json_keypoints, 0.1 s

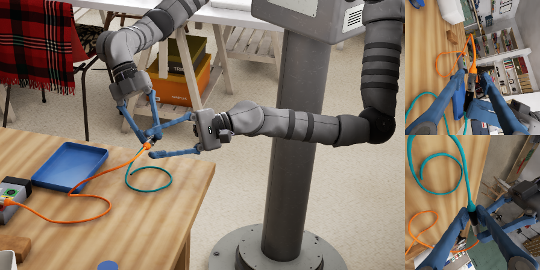R 647 20 891, 12 69 -71, -67 58 46, 17. L 683 70 909, 90 -42 -13, -8 -45 89, 36. Camera 1504 1046 1689, -61 -60 -51, -72 70 4
{"right": {"points": [633.2, -63.2, 975.8, 659.7, 9.4, 882.1, 634.7, 31.0, 899.2]}, "left": {"points": [575.5, 120.6, 924.1, 680.8, 57.2, 933.6, 685.4, 82.2, 883.5]}}

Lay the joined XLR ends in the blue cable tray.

{"right": {"points": [633.0, -63.2, 976.0, 654.0, 14.3, 886.3, 640.3, 26.2, 895.6]}, "left": {"points": [572.6, 122.6, 924.1, 677.7, 58.4, 935.3, 682.6, 85.2, 881.7]}}
